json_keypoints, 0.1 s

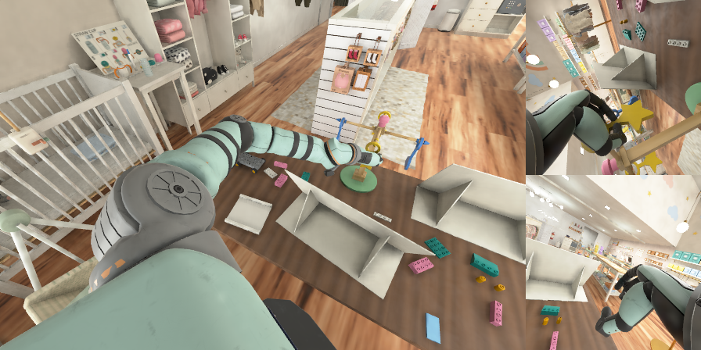R 510 -297 280, 58 27 -77, 80 -34 49, 23, tips 14 15 91, 13 64 91, 5 36 62. L 667 270 252, 85 29 -43, -35 94 -6, 0, tips 16 -28 90, 16 -45 92, 6 -37 56. Base. Head 52 46. Camera 64 63 747, 40 55 -74, 79 -61 -3
{"right": {"points": [440.2, -329.2, 372.0, 492.6, -289.7, 269.3, 527.0, -304.0, 290.2], "thumb": [13.7, 15.0, 90.5], "index": [13.4, 64.1, 91.3], "middle": [5.3, 36.4, 62.1]}, "left": {"points": [564.3, 234.8, 304.5, 663.2, 279.2, 251.9, 670.2, 260.3, 253.1], "thumb": [15.9, -27.8, 89.8], "index": [16.0, -44.8, 91.8], "middle": [5.6, -36.6, 56.0]}, "base": [0.0, 0.0, 0.000], "head": [0.910, 0.802]}

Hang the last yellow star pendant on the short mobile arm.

{"right": {"points": [440.2, -329.0, 372.0, 492.6, -289.4, 269.3, 527.2, -303.8, 290.4], "thumb": [13.7, 14.9, 90.5], "index": [13.3, 64.2, 91.3], "middle": [5.3, 36.4, 62.2]}, "left": {"points": [565.4, 235.3, 304.0, 664.6, 279.0, 251.6, 671.4, 260.2, 252.7], "thumb": [16.0, -30.2, 88.8], "index": [16.3, -42.6, 90.5], "middle": [5.6, -36.5, 56.7]}, "base": [0.0, 0.1, 0.000]}
